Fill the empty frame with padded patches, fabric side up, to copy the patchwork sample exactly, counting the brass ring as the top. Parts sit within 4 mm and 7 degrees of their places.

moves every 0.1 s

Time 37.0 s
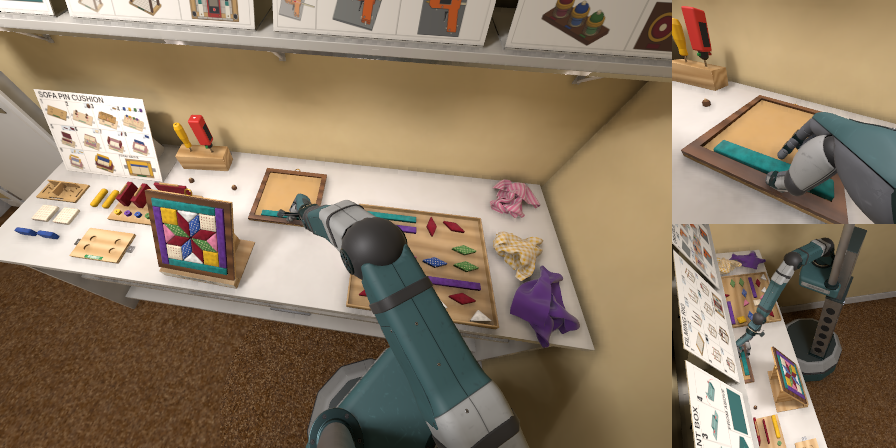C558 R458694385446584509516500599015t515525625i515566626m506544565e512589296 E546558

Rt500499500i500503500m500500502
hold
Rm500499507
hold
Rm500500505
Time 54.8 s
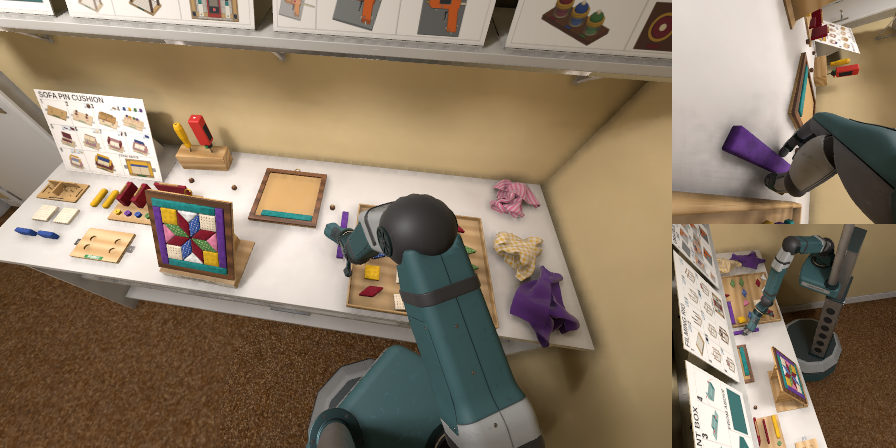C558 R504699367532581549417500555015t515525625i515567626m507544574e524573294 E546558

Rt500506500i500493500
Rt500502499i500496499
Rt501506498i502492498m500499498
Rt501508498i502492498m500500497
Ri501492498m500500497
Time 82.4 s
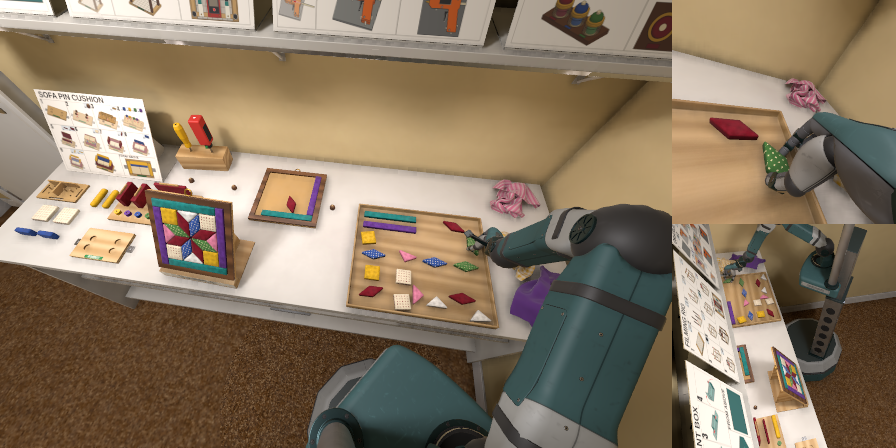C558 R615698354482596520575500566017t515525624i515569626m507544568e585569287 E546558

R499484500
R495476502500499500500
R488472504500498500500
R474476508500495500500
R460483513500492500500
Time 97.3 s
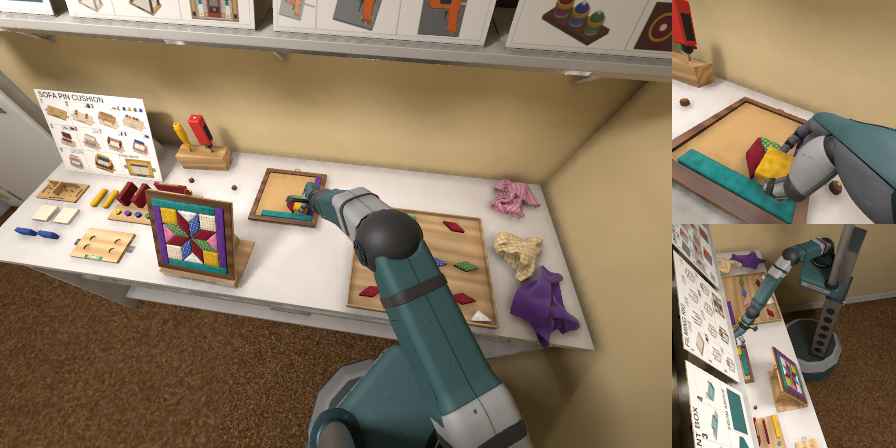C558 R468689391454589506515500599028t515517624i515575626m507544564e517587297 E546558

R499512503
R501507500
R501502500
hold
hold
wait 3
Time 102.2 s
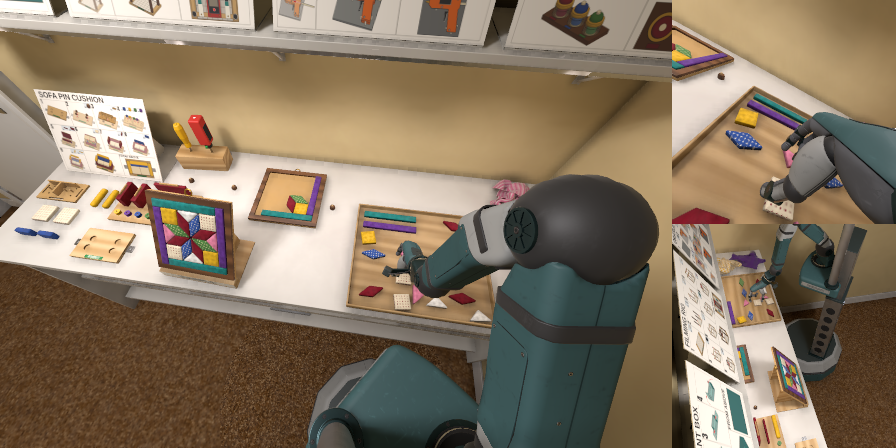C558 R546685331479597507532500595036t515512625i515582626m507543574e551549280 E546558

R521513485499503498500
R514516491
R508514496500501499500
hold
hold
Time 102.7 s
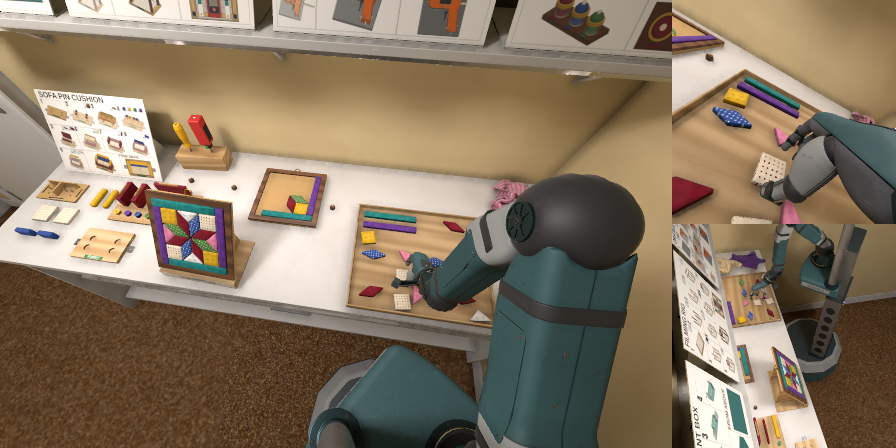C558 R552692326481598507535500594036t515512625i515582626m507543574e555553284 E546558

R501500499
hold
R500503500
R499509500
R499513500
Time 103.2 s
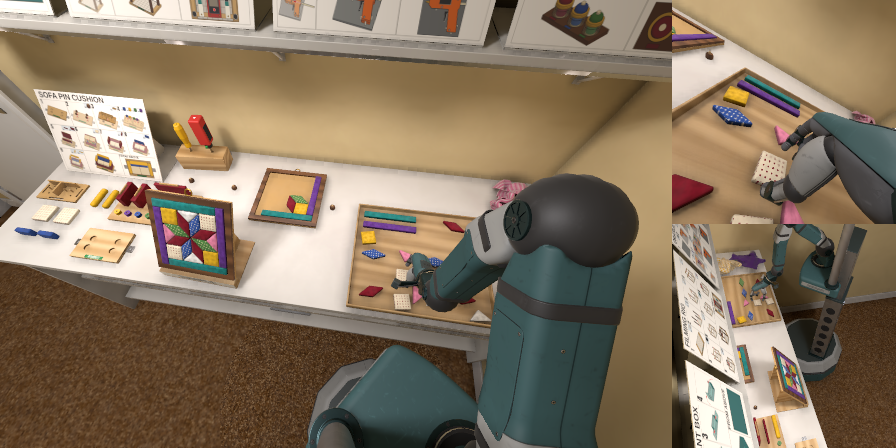C558 R552693326481598507535500594036t515512625i515582626m507543574e555555286 E546558

R500514501
R500510500
hold
hold
R501500500
Rt500505500i500495500
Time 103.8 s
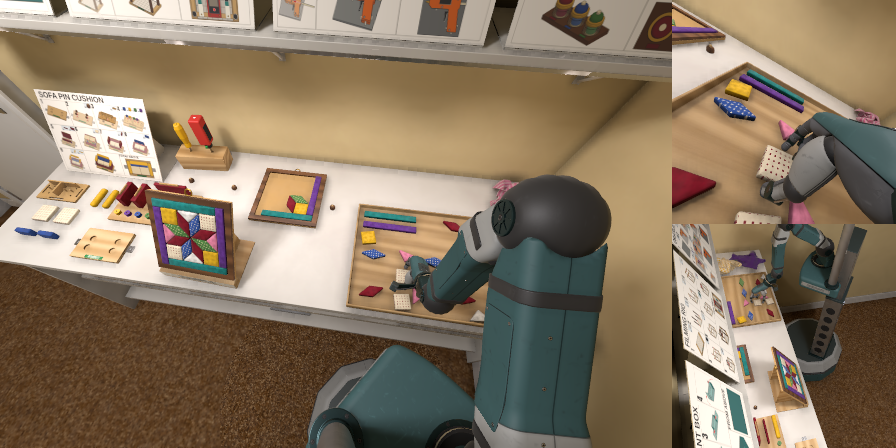C558 R552698326481598507535500594036t515512625i515582626m507543574e555559289 E546558

R500500500
Ri500495500
Rt500504500i500494500
Rt500501500i500498500
Rt500505499i500495499m500500498
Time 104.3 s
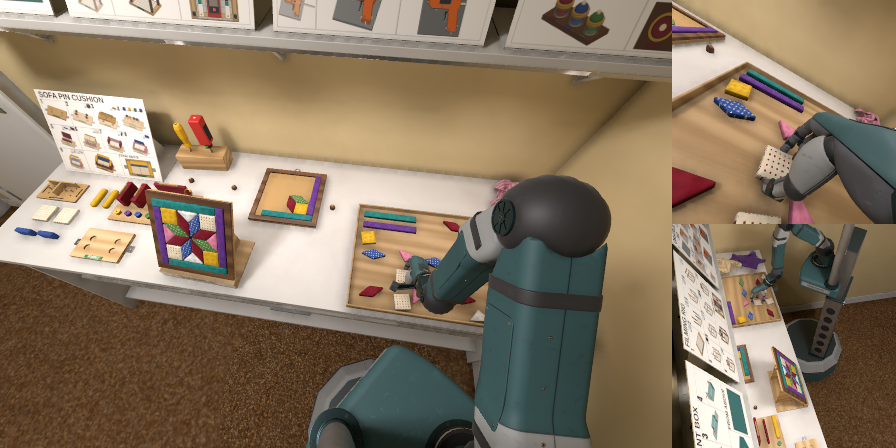C558 R552698326481598507535500594029t515515625i515576626m507543574e555559289 E546558

Rt501507499i501494499m500500497
Rt501508499i501493499m500500497
R500500500500502501500i501493499m500500497
R501500500501505503500t500507499m500500497
R501500499502507505500m500500497
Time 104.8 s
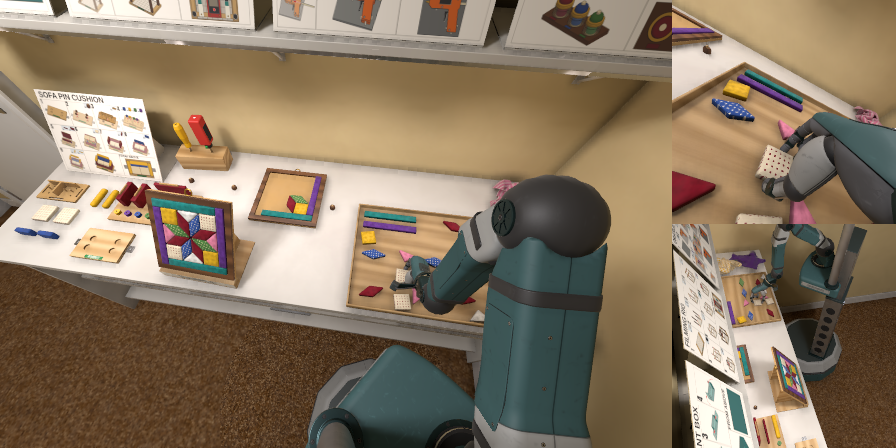C558 R552698327479597508538500593028t515517624i515576625m507544570e555559289 E546558

R501501498503509507500
R502501498504511508500m500500497
R502501498505512509500
R502501498506512510500
R501501498506511509500m500501498
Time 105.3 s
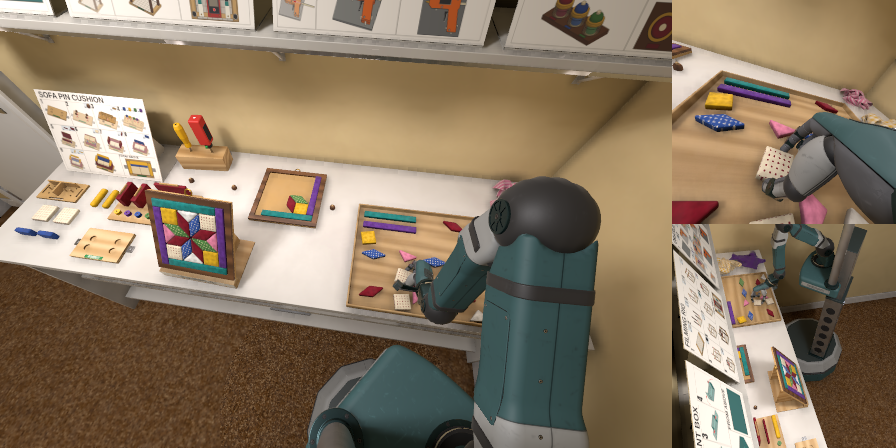C558 R552698326467592522556500583028t515517624i515576625m507544566e557563292 E546558

R501501498506510508500
R501502498506508507500
R501502499505507506500
R501501499504506505500
R501500499503504504500
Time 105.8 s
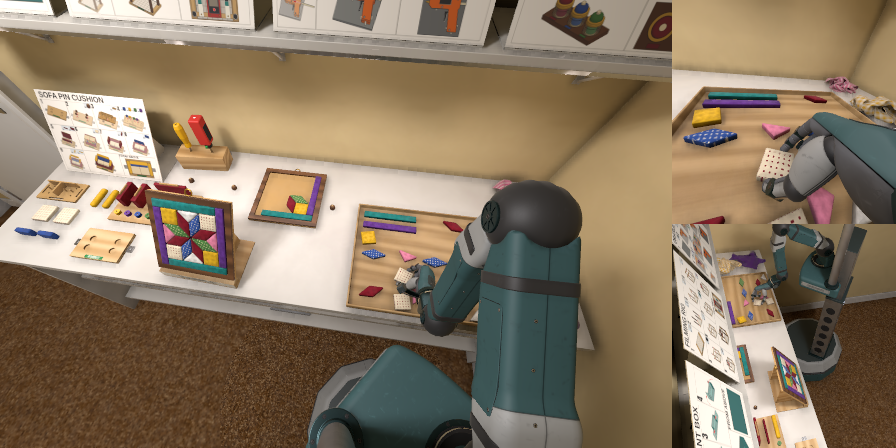C558 R553698326460585536567500574029t515517624i515576625m507545564e558568295 E546558

hold
R500501500
hold
hold
hold
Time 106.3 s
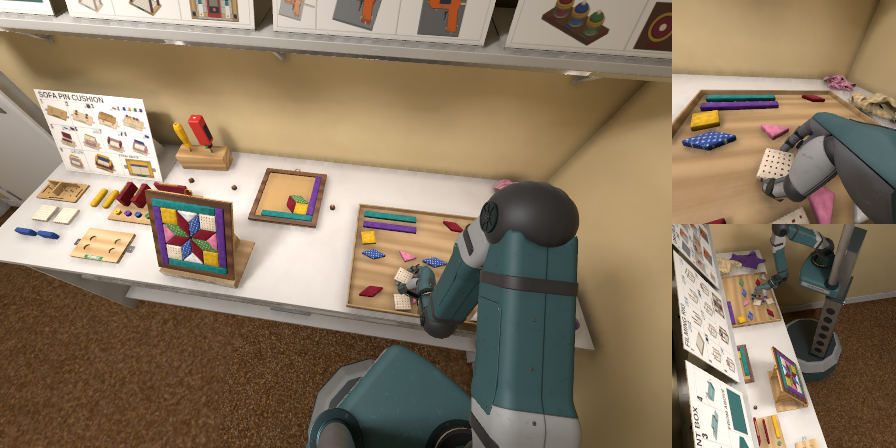C558 R553698326460584537568500573029t515517624i515576625m507545564e558568295 E546558

Rt500505500i500495500
Rt500502500i500498500
Rt500499500i500501500
Rt500497500i500503500
Rt500496500i500504500
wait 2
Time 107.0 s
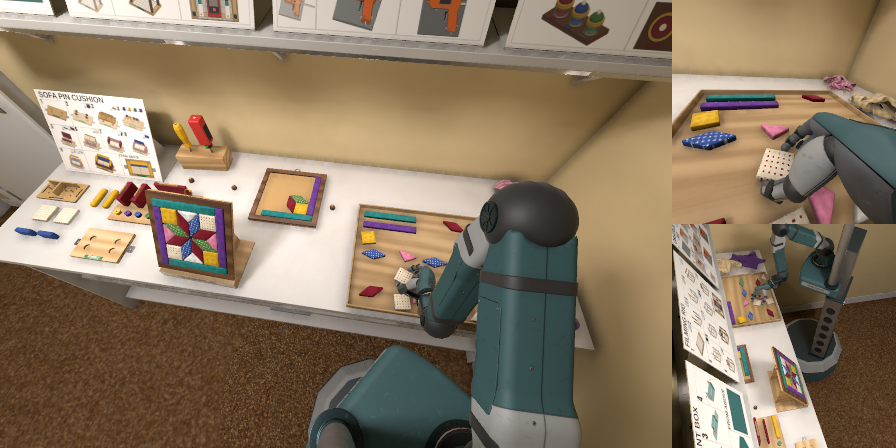C558 R553698326460584537568500573034t515513624i515579626m507545564e558568295 E546558

hold
Rt500506500i500495500m499499510
hold
Rt500506500i500495500
Rt500501500i500498500
Rt500504499i500494499m500500499
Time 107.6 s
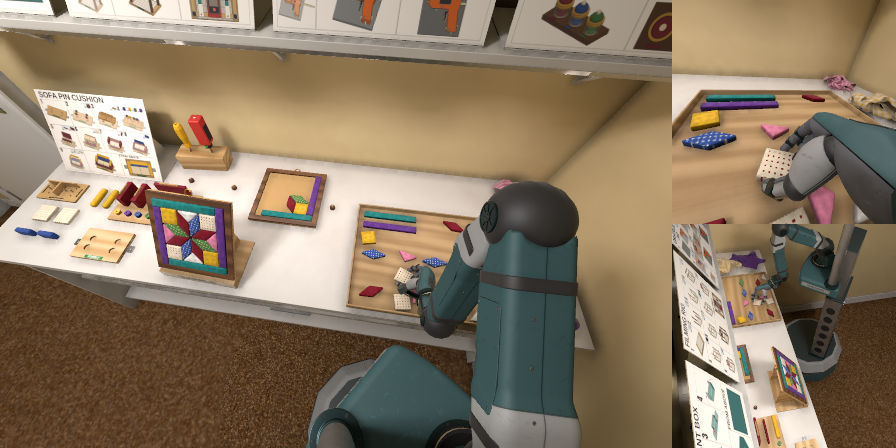C558 R553698326460583537568500573029t515516625i515577626m506543574e558568295 E546558

Rt500506499i500492499m501500497
Rt500507499
Ri501493499m500500497
Rt500507499m500500497
Rm500500497
hold
R500499500m500500497
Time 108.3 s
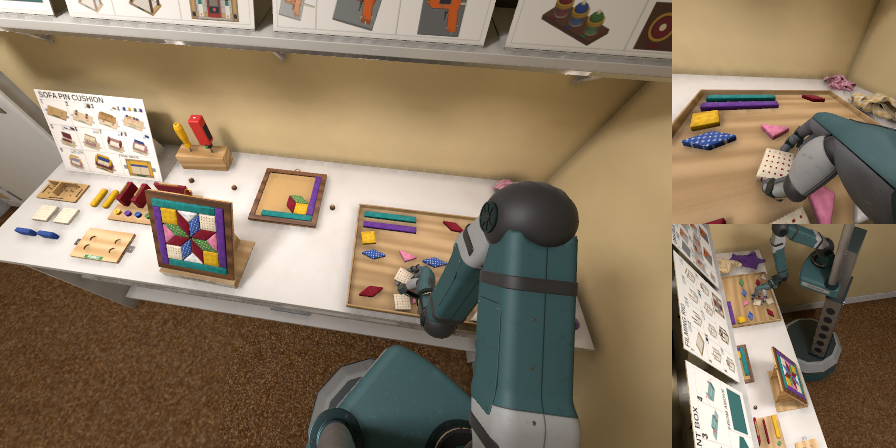C558 R553698326460583537568500573028t515517624i515575625m506544568e558569295 E546558

R500493500
R500485500
R497478502500499500500m500501498
R493474508500498500500
R485476519500495500500
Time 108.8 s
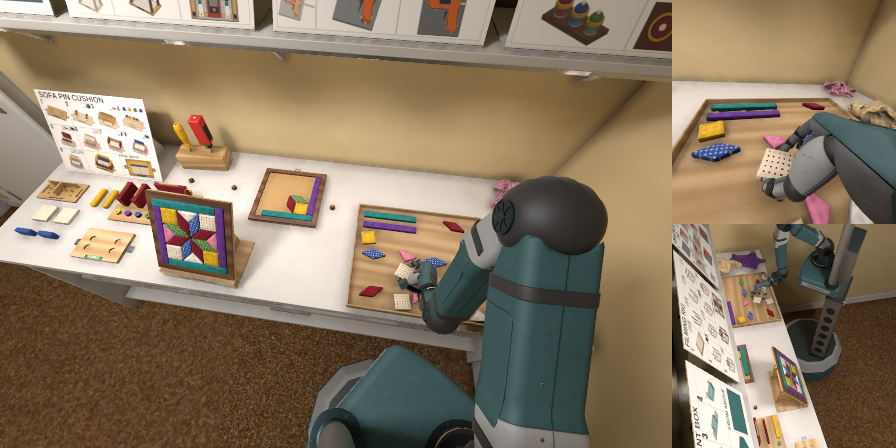C558 R551689328459583537567500574028t515517624i515575625m506544565e556559289 E546558

R478481526500494500500
R483490518500496500500
R493496506
R499499501
R500500500501500500500
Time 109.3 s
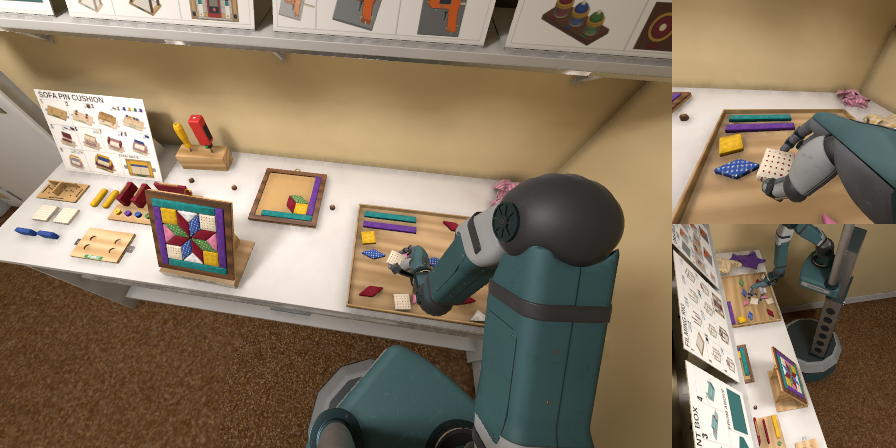C558 R545684335457583534563500578029t515517624i515575625m506545564e552554285 E546558

hold
R500500500500500500500
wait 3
R500499500
Re500500494
Re500500489
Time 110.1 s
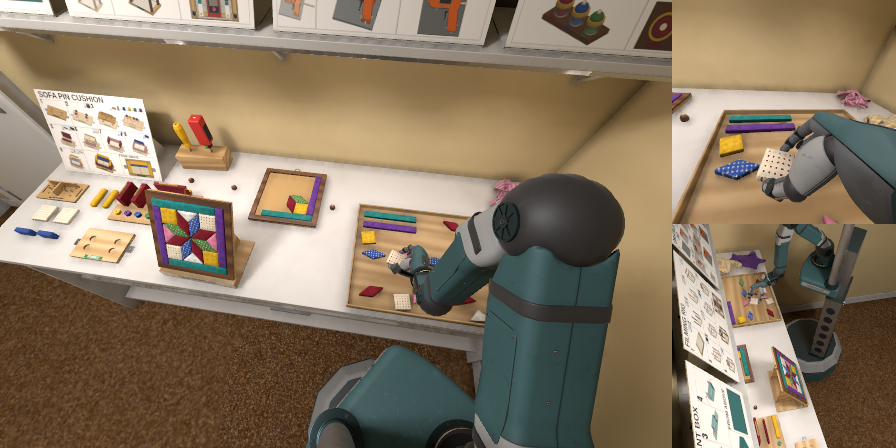C558 R545683335457583535563500578029t515517624i515575625m506545564e552554285 E546558

Re500501486
Re499501484
Re499502482
Re499503481
Re499503481
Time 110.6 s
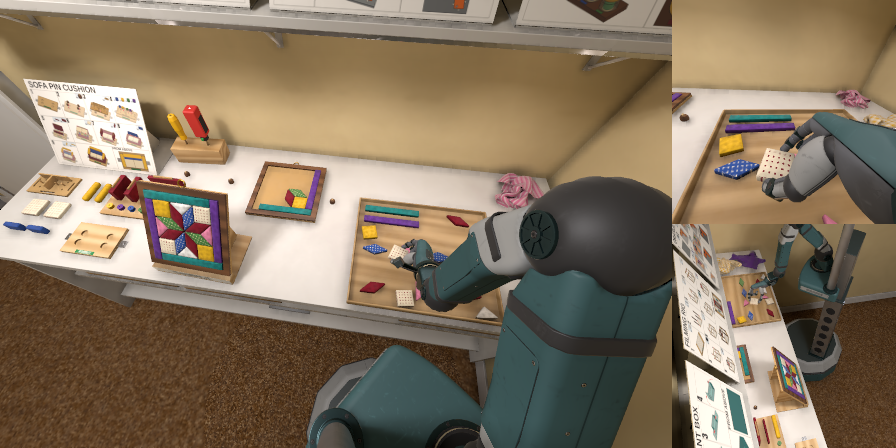C558 R545674335457583535563500578029t515517624i515575625m506545564e551545276 E546558

Re499504482
R500500500e499504485
Re500503489
R500501500
hold
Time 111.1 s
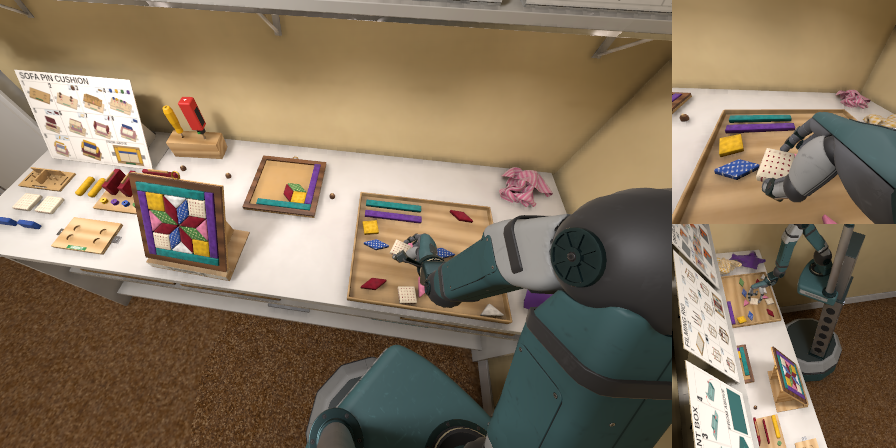C558 R545667335457583535563500578029t515517624i515575625m506545564e551540269 E546558

R500500500
hold
hold
hold
R486499518500496500500
R471498535500493500500
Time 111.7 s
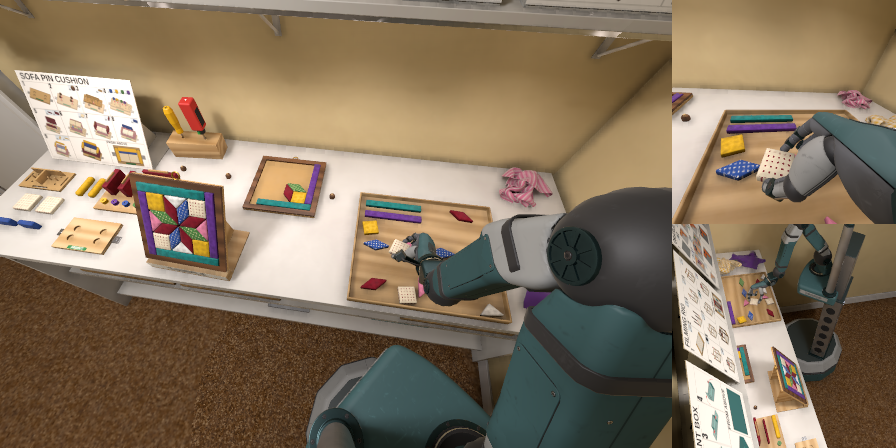C558 R543667338456583534561500579029t515517624i515575625m506545564e550541270 E546558

R465500541500492500500
R465499540500493500500
R465499540500493501500
R464500540500494501500
R464500540501494500500
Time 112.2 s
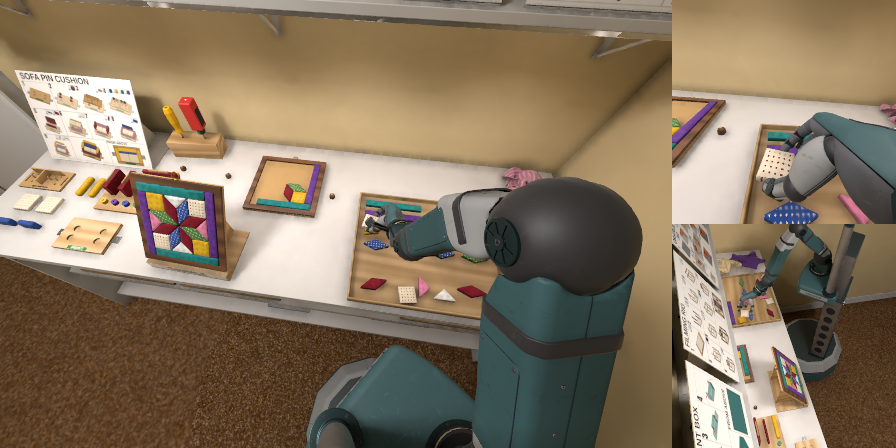C558 R524667360452583527550501587029t515517624i515575625m506545564e542547278 E546558

R465499540501494500500
R465499540501495501500
R465500540500496501500
R465500540500496500500
R465500540501496500500
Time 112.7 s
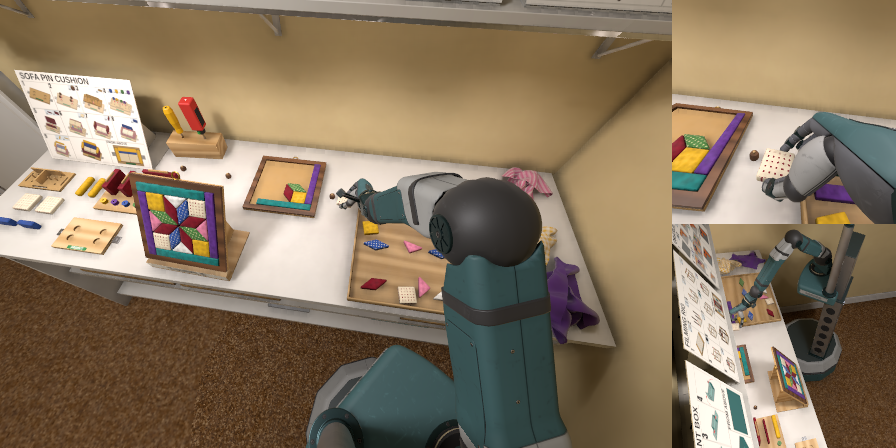C558 R505667382449583523541501591029t515517624i515575625m506545564e535558287 E546558

R465500540501496500500
R465500540501496501500
R466499540501497501500
R466500539501497501500
R468501537501497500500
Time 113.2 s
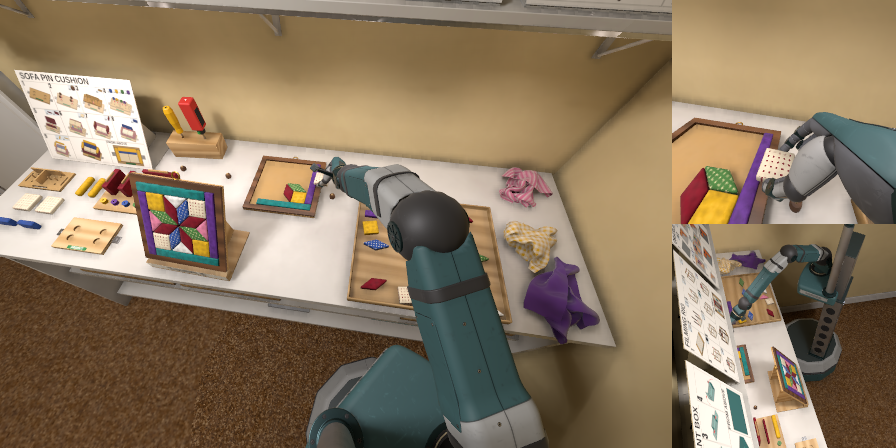C558 R486667404447583519535501594029t515517624i515575625m506545564e527575296 E546558

R471503535501497500500
R475506531
R479509525501499501500
R484512519
R490514513501499500500
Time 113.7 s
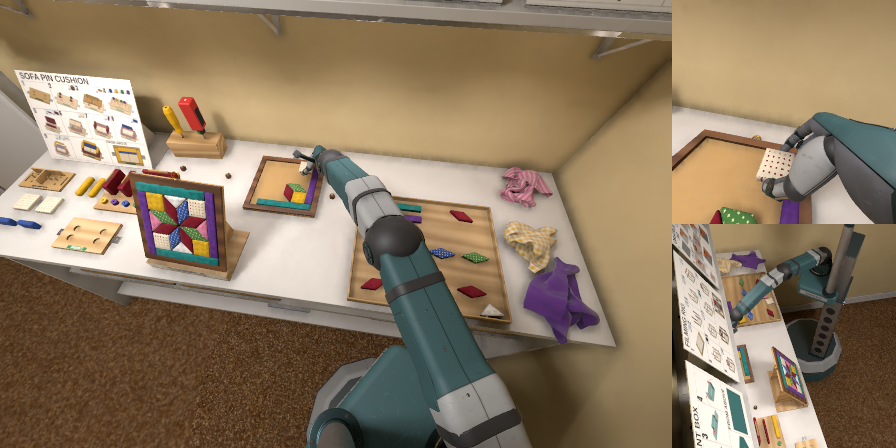C558 R473671419446582518532501595029t515517624i515575625m506545564e522600302 E546558

R495514507
R498512503
R500507501
hold
hold
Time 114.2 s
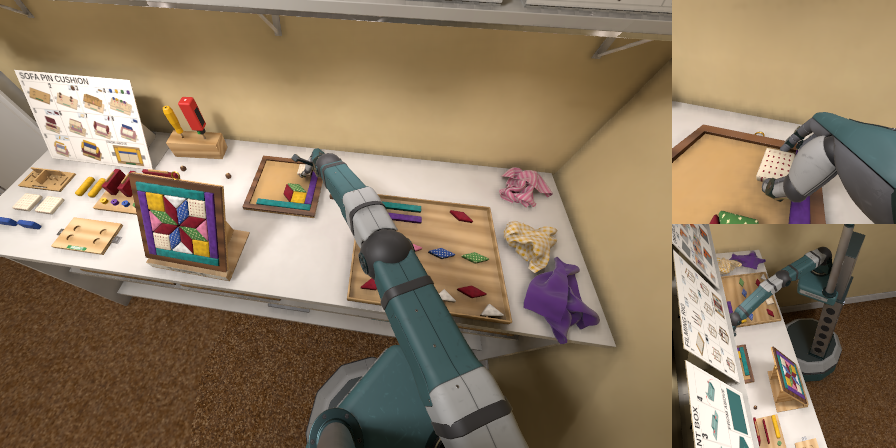C558 R472676421446582518531500595029t515517624i515575625m506545564e521610303 E546558

hold
R500504499500501501500
R501508499
R501509499
R502507500
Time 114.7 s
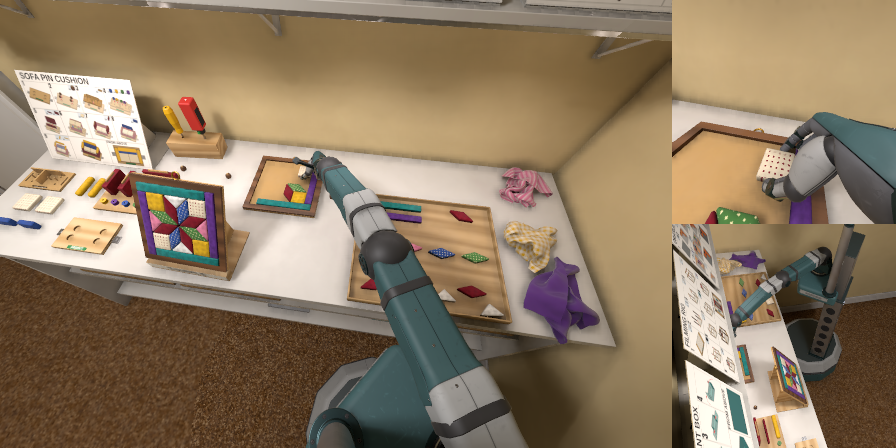C558 R472679421446582518532500595029t515517624i515575625m506545564e521611303 E546558

R501504500
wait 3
Rt500504500i500497500
Rt500501500i500499500
Rt500498500i500502500
Rt500496500i500504500
Rt500496500i500504500
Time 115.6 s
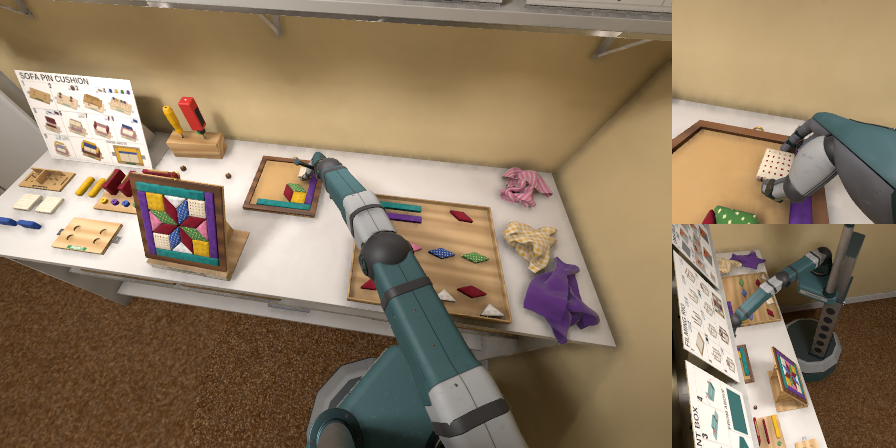C558 R472680421446582518532500595032t515514624i515578626m506545564e521612303 E546558

Rt500498500i500503500m500500502
Rt500499500i500502500m500499505
Rm500500506
Rm500500506
Rm500500505
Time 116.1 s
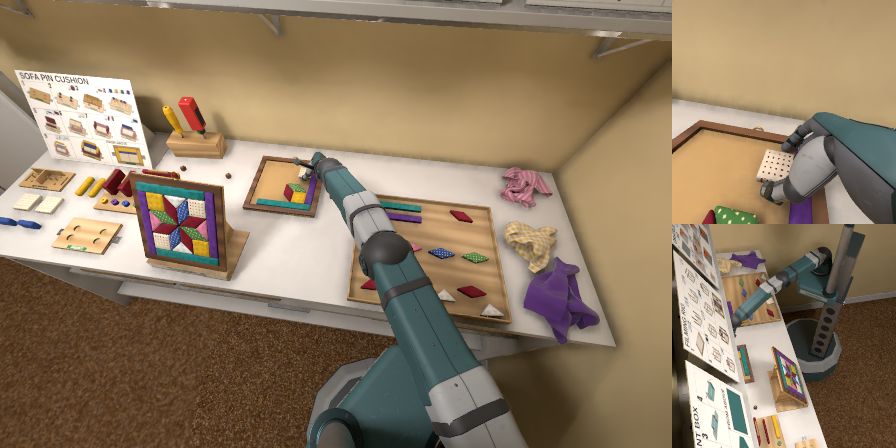C558 R472680421446582518532500595036t515512624i515581626m506544571e521612303 E546558

hold
hold
R501493500
R502484499t500506500i500494500
R506477495500499498500t500502500i500498500
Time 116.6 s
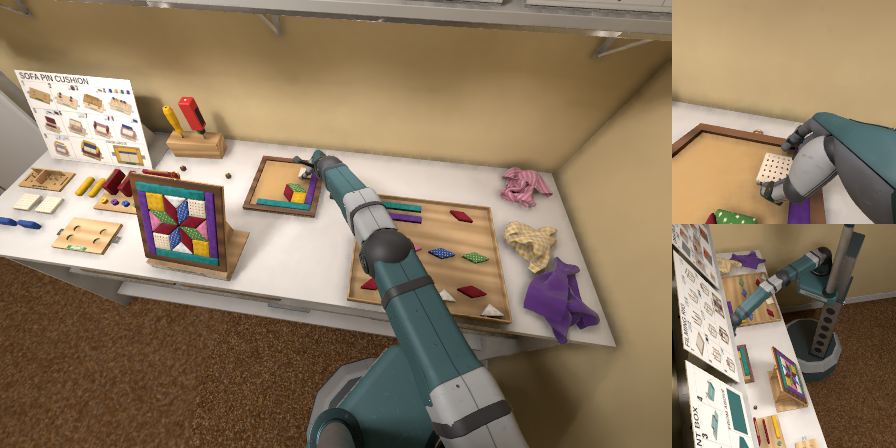C558 R472677420446582518532500595034t515513624i515580626m506544574e522608303 E546558

R512475490499498496500t500506500i500494500m500500498
R522479481497496492500i500495500m500500501
R531484474496494489500t500504500i500495500m500500501
R537490469496493487500t500504500i500496500
R540496467496491486500t500504500
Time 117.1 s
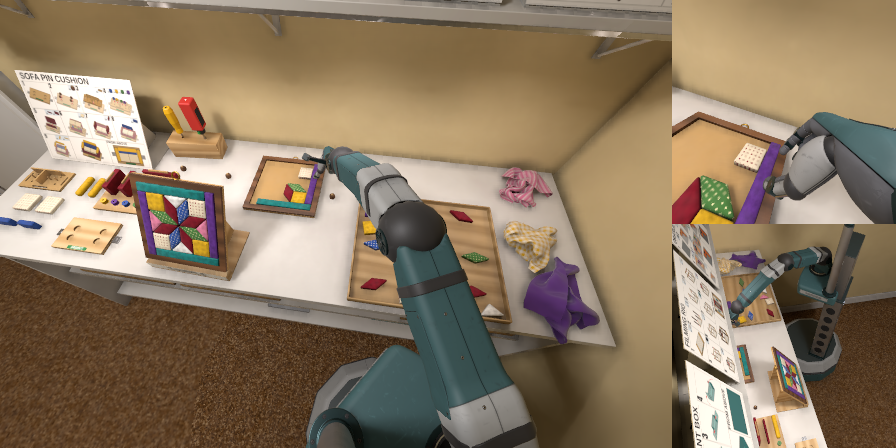C558 R486667409458590511524499597024t515520624i515573626m506544574e527582299 E546558

R540499466497490485500t500502500i500496500
R540499466497489485500t501506499i501492499m500500497
R540499466497488485500t500501500i500500499m499500500
R540500467498488485500i500503500m500500501
R539500467499487486500
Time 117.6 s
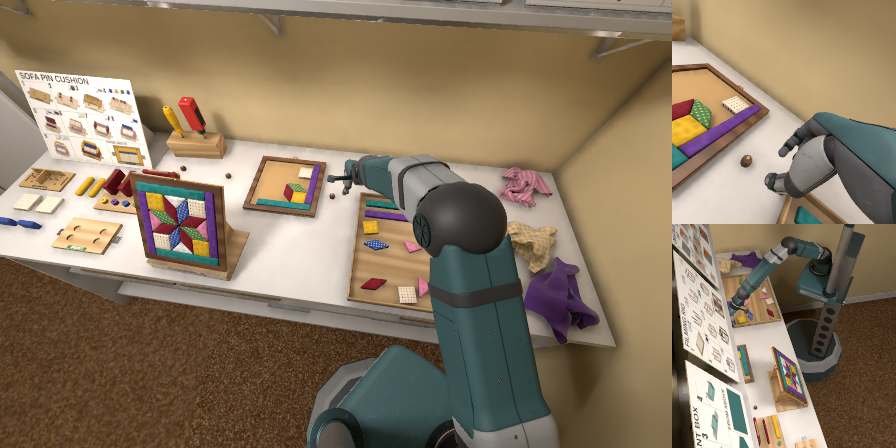C558 R508667390482598502503499600018t515523624i516569625m506544574e535563291 E546558

R539500467499487486500
R538500467500487486500
R539500468501487486500
R540500467502487486500
R540501466502487486500
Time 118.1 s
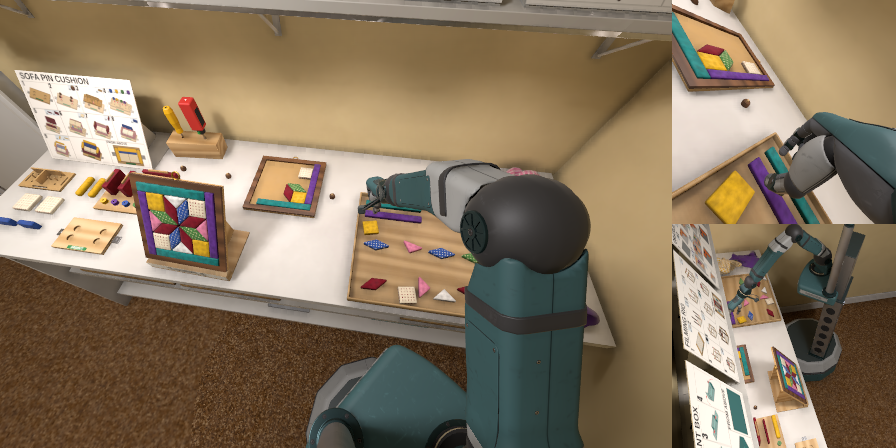C558 R530667372508600503479499598020t515523624i516571625m506544574e542551282 E546558

R541501465503488486500
R541501465504489486500
R541501465504491487500
R541502466504493487500
R539503468504494488500
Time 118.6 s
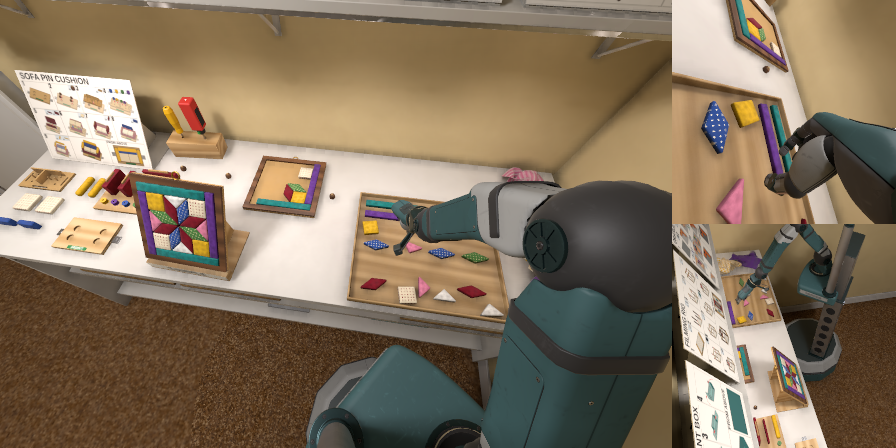C558 R552667353531594514461499592020t515523624i516571625m506544574e550543273 E546558

R534505472504496489500
R529510476504497491500
R524514481503498493500
R517516488502499495500
R510516493
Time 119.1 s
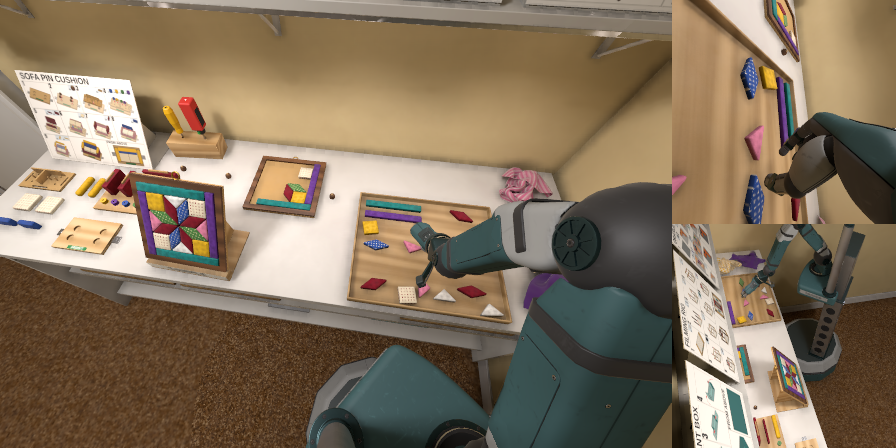C558 R566673342544587522456500590020t515523624i516571625m506544574e555543273 E546558

R505510496500500499500
hold
hold
hold
R501506501
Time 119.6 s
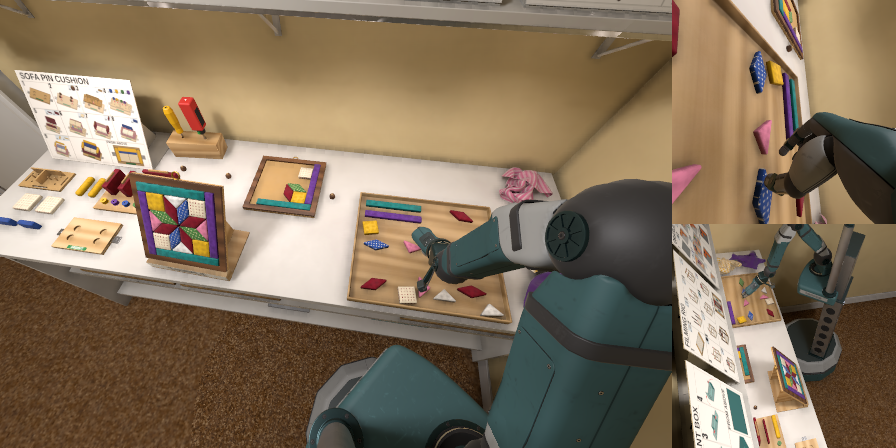C558 R567675341545587522456500590020t515523624i516571625m507544574e556545275 E546558

R500513501
R500515501
R500512499
R499507495
R497502490
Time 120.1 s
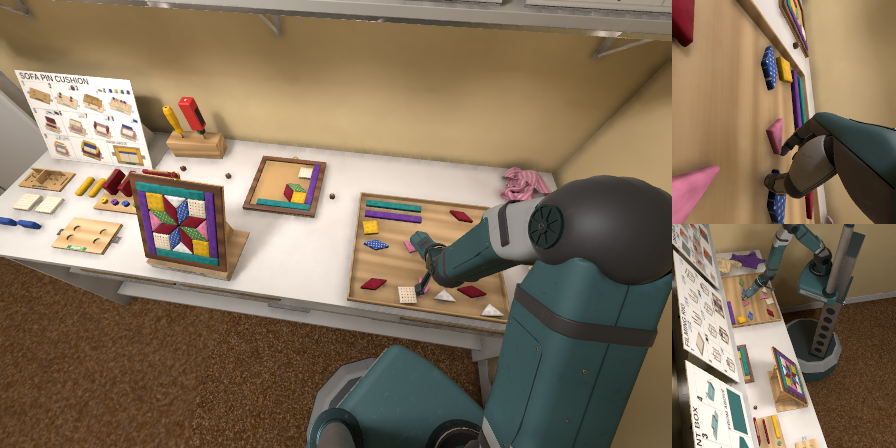C558 R567681340545587522456500590020t515523624i516571625m506544574e556549280 E546558

R495500486500499500500
R493500483500498500500
R490500483500498500500
R487500484500497500500
R485500486500496500500
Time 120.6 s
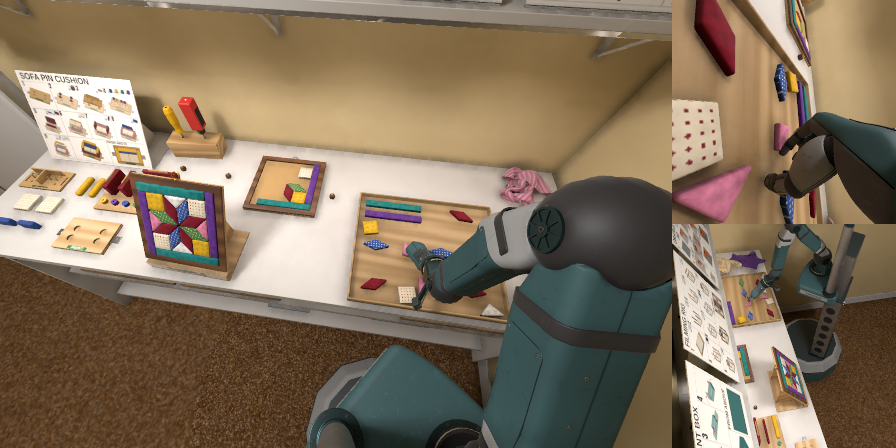C558 R562681332544587524453500588020t515523624i516571625m507544574e554547278 E546558

R483500489500496500500
R483500493500496500500
R483500496500495500500
R485500498500496500500
R489500499500497500500
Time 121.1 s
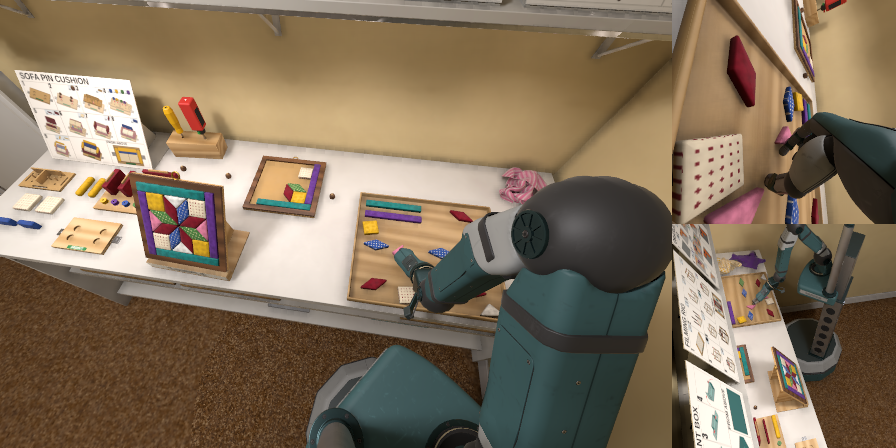C558 R554681329542586527446500584020t515523624i516571625m506544574e550547278 E546558

R494500500
hold
hold
hold
R500493500
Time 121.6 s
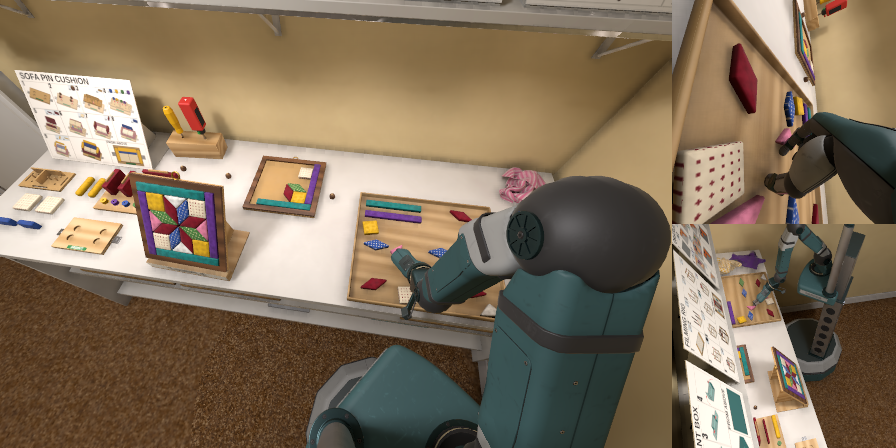C558 R552681329542586528444500583020t515523624i516571625m506544574e549547278 E546558

R500486500499501501500t500494500i500506500
R499482502498502502500t500490500i500510500
R497482504497504504500
R496487507496507507500
R495493509495510510500
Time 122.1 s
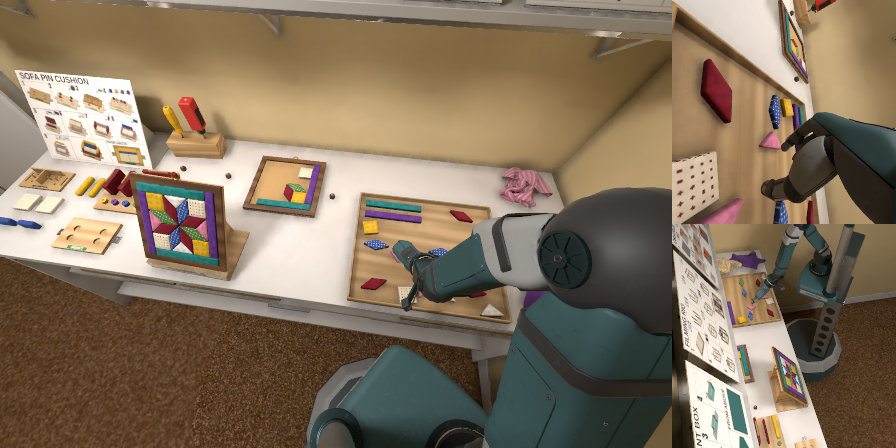C558 R551673330537590522450500586034t515514624i516581625m506544574e549540269 E546558

R494496510494511511500
R494497510495512511500
R494499509496513511500
R495500509496513511500
R495500508497512510500
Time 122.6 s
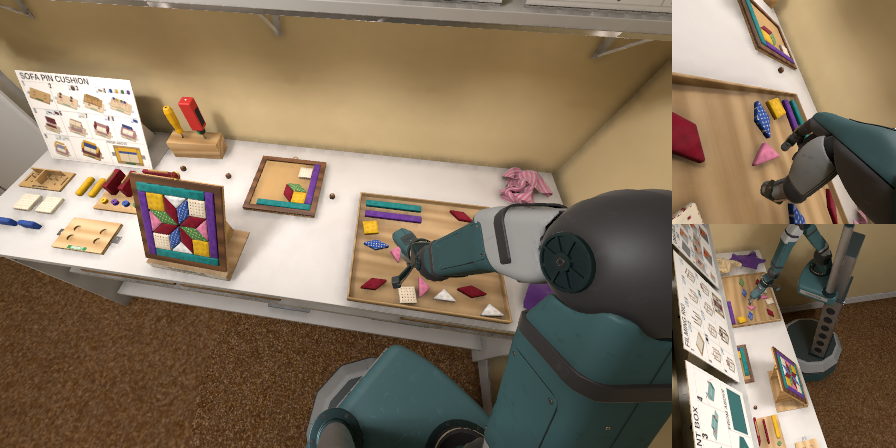C558 R547673335521598506471500596034t515513624i516581625m506544574e548540269 E546558

R496501507498511509500
R497501506498509507500
R497502504499508506500
R497504503500507505500
R498505503500505504500
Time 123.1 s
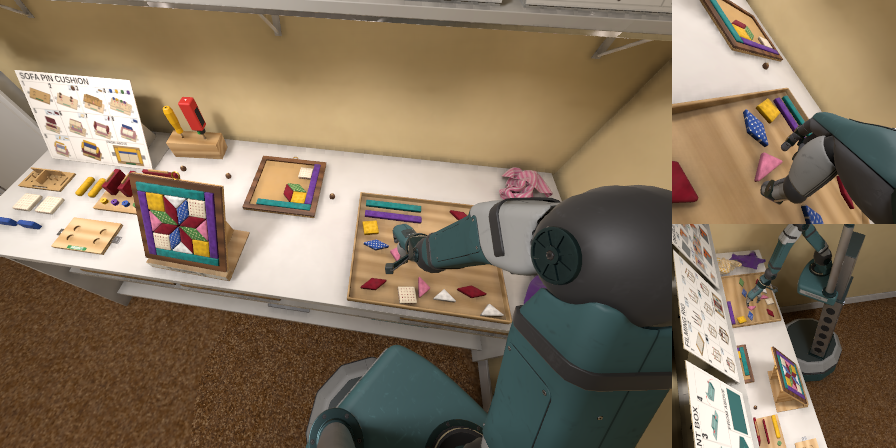C558 R545674337508600501488500599034t515513624i516581625m506544574e548542271 E546558

R499504502
R500501500500501501500
hold
hold
R501507500
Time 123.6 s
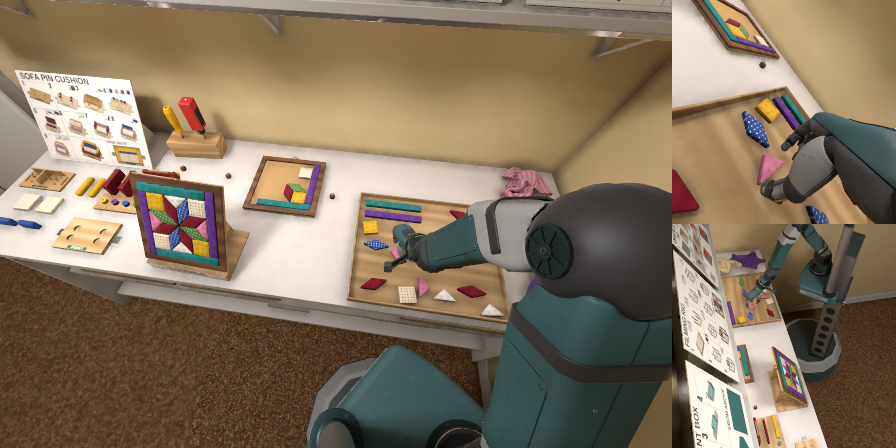C558 R544675338506600501491500600034t515513624i516581625m506544574e548542272 E546558

R500513499
R500514499
R500511500
R500507500500500500500
hold
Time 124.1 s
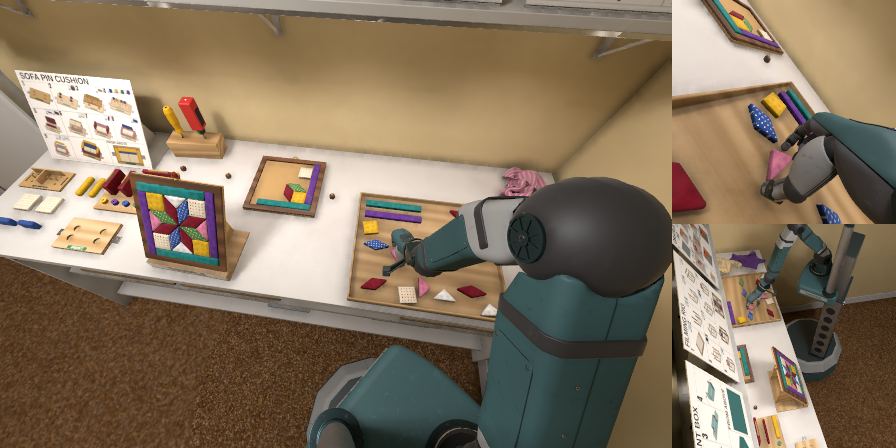C558 R544681338506600501491500600034t515513624i516581625m506544574e548546277 E546558

hold
Rt500506500i500495500
hold
Rt500506500i500495500
Rt499500500i500499500
